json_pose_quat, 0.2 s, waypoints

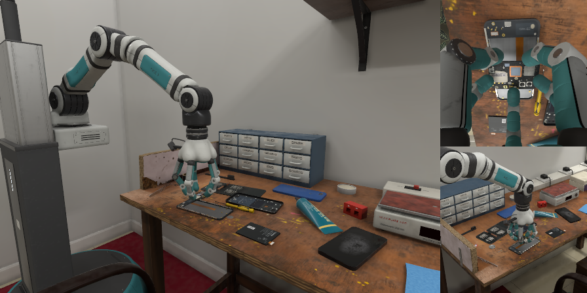R 144 -663 52, 0 0 -100, 67 -75 0, 49, tips 0 -33 146, 28 -9 145, 21 27 146, -18 25 145, -33 -12 147. Camera -324 -1149 296, 75 64 -17, 65 -76 -1
{"arm": {"position": [0.144, -0.663, 0.052], "rotation": [0.001, 0.934, 0.357, 0.001], "gripper": 0.049, "thumb": [0.000, -0.033, 0.146], "index": [0.028, -0.009, 0.145], "middle": [0.021, 0.027, 0.146], "ring": [-0.018, 0.025, 0.145], "little": [-0.033, -0.012, 0.147]}}

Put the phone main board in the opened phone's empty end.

{"arm": {"position": [0.149, -0.702, 0.046], "rotation": [0.006, 0.929, 0.371, -0.002], "gripper": 0.046, "thumb": [0.000, -0.032, 0.146], "middle": [0.017, 0.024, 0.145], "ring": [-0.018, 0.024, 0.145], "little": [-0.029, -0.010, 0.145]}}
